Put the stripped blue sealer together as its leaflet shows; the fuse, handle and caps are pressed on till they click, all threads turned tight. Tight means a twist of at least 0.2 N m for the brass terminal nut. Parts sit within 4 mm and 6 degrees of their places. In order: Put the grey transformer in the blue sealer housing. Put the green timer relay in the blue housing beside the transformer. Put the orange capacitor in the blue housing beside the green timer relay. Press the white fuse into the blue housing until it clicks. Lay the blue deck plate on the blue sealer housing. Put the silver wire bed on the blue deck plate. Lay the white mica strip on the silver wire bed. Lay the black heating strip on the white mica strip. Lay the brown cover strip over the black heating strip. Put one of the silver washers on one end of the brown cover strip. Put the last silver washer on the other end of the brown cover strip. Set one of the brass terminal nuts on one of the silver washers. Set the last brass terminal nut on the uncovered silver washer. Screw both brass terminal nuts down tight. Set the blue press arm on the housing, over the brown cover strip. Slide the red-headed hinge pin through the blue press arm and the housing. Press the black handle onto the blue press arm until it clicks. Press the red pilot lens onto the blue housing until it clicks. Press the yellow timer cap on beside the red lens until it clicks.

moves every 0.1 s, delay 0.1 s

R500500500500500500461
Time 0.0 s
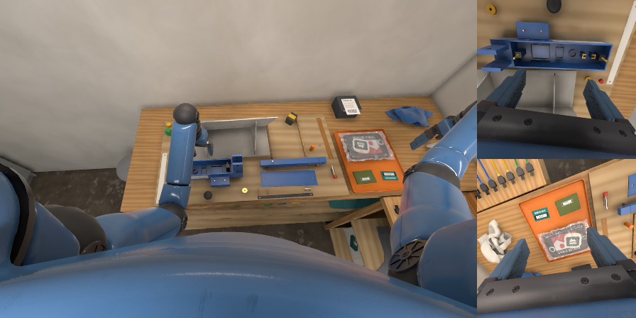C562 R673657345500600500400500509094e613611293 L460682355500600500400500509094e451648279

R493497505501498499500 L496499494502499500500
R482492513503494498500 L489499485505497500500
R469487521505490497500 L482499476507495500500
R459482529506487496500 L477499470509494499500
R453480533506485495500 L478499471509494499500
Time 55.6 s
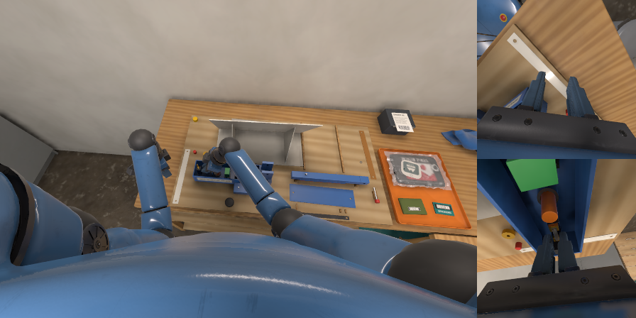C562 R464701344450586504491500400015e536644274 L426691337500600500444500583036e446651262

hold
hold
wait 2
R500500499
hold
hold
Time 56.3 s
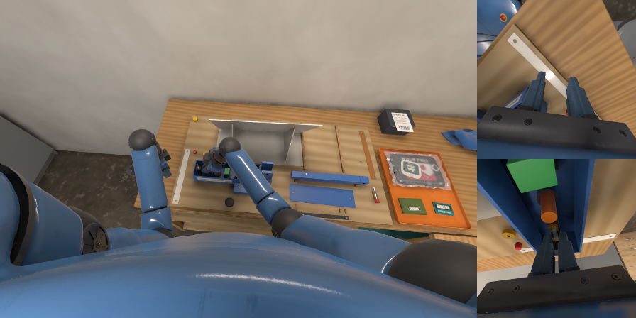C562 R464701344450587504491500400012e536644274 L426691337500600500444500583036e446651262

hold
hold
R500486500501500501500
R502473500502501501500
R510471498504501502500
R521473495505501502540
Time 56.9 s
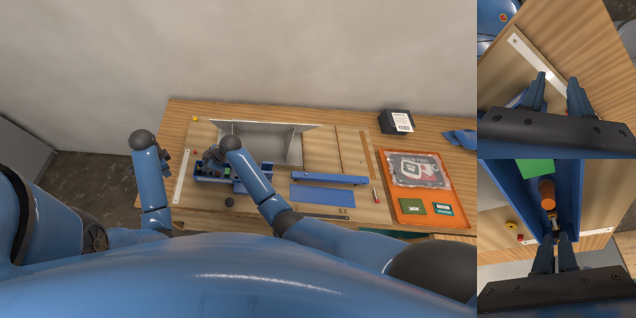C562 R465694344449586507490502400012e537644273 L426691337500600500444500583036e446651262

R539479490505502499540
R553484487504502496540
R558486485503501494540
R559486485503502493540
R559486485503502494540
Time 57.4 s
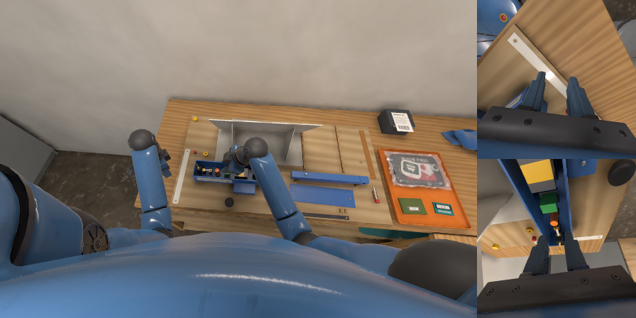C562 R490683338454587516488511401035e548650260 L426691337500600500444500583036e446651262

R560487485503501494540
R560488485503501493527
R559490485502501493500
R559495485501501493500
R559499485500501493500
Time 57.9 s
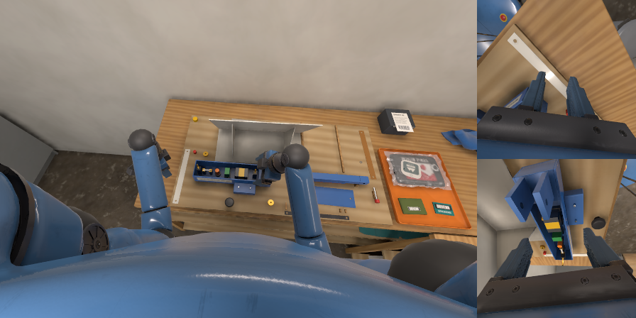C562 R522676330464591522487518403083e555651245 L426691337500600500444500583036e446651262

R559503484499501493500
R558508484498501493500
R558513484497501493500
R558516484496501493500
R557521484495501493500
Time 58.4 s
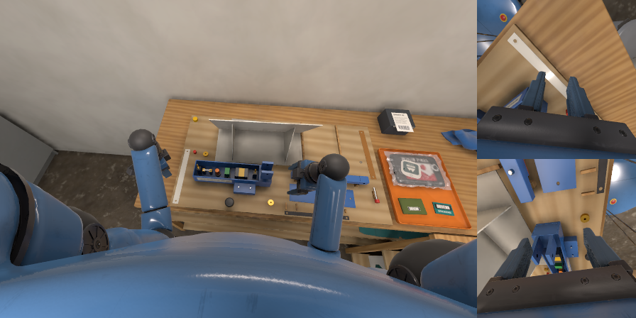C562 R554680321476595520487517402083e555651236 L426691337500600500444500583036e446651262

R557525483495500493500
R557526483494500492500
R557526483494500492500
R557526484494500492500
R557526484494501493500
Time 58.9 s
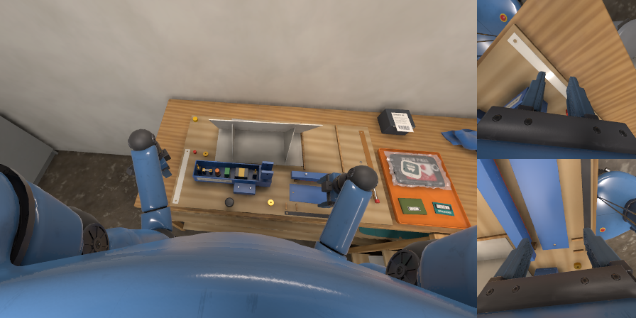C562 R585693312488599510489509401083e552651238 L426691337500600500444500583036e446651262

R555525484494501493500
R550523485494500493500
R539518488496500494500
R528512492497500496500
R514506496
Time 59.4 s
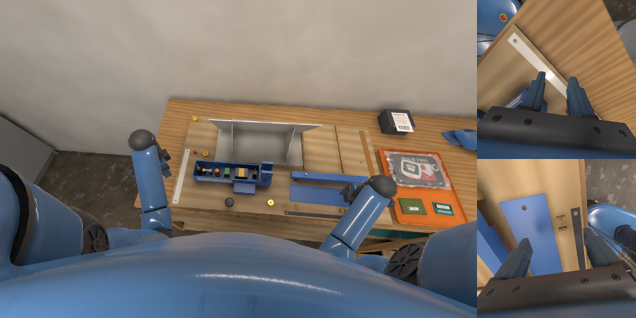C562 R610705304498600501488501401083e556651244 L426691337500600500444500583036e446651262

hold
R500500499500500499500
R500500500
R500500500 L500499500
R500495500e500495500 L500494500e500495500
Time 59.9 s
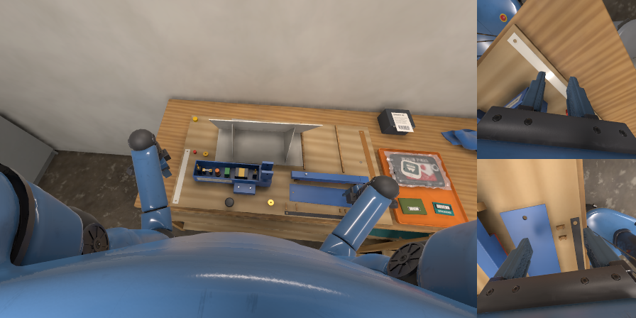C562 R613706304500600500488500401083e558651246 L426691337500600500444500583036e446651262

R500487500e500486500 L500487500e500486500
R500481500e500480500 L500481500e500480500
R500479500e500479500 L500480499e500479500
R500483499e500482500 L500483499e500482500
R500490500e500489500 L500490500e500489500
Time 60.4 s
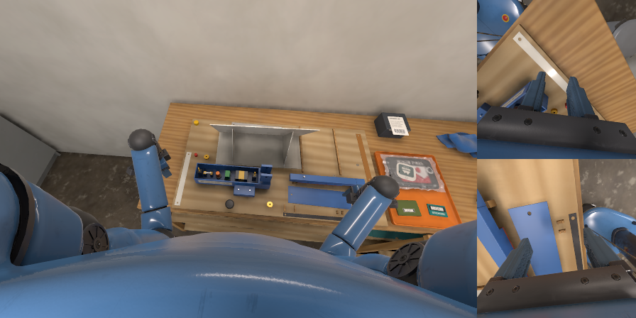C562 R613705304500600500488500401083e558652246 L426691337500600500444500583036e446652262

hold
hold
hold
hold
R501500501
R508500508
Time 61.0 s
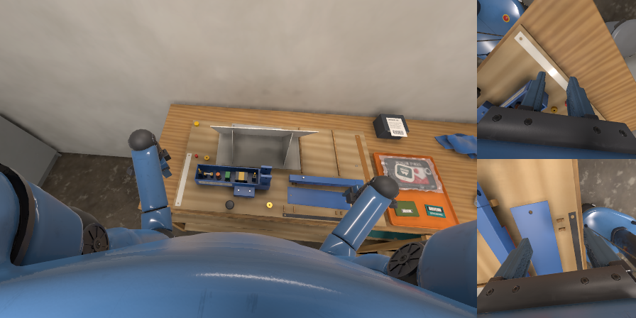C562 R613706303500600500488500401083e558651245 L426691337500600500444500583036e446651262

R517501517
R522506523
R522512523
R515516516
R507516507
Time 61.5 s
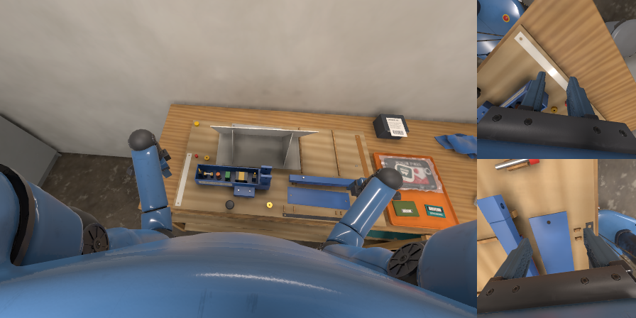C562 R621709312500600500488500401083e566650255 L426691337500600500444500583036e446651262

R501510501
hold
hold
hold
R500508500
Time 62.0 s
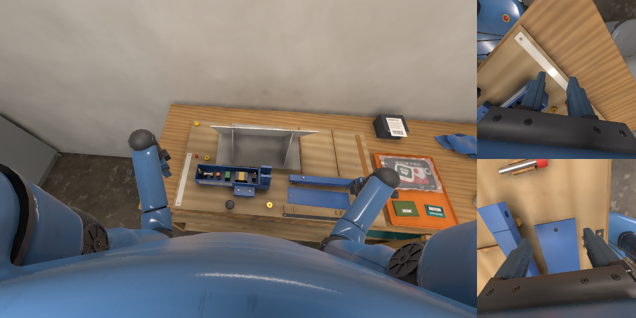C562 R623713314500600500488500401083e568650257 L426691337500600500444500583036e446651262

R500517501
R500520501
R500519500
R500517500
R500513500
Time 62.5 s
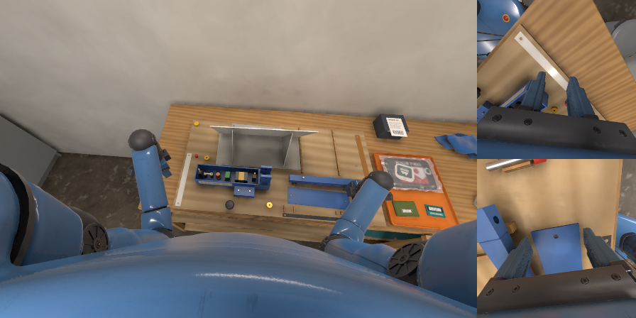C562 R623722314500600500488500401083e569649257 L426691337500600500444500583036e446651262

R500507500
hold
R500503500500500500460
R500503500500500500460
R500503500500500500460
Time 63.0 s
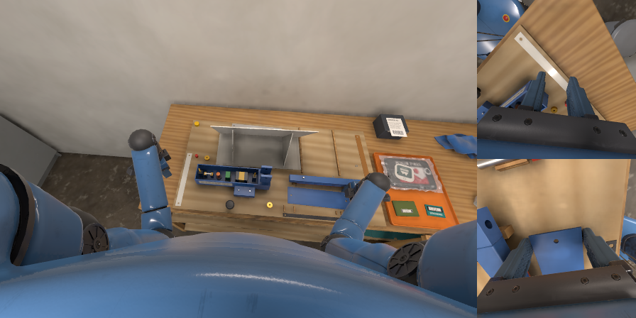C562 R623725315500600500488500401083e570649258 L426691337500600500444500583036e446651262

R500503500500500500460
R500503500500500500490
R500503500500500500490
R500503500500500500490
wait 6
R500491500
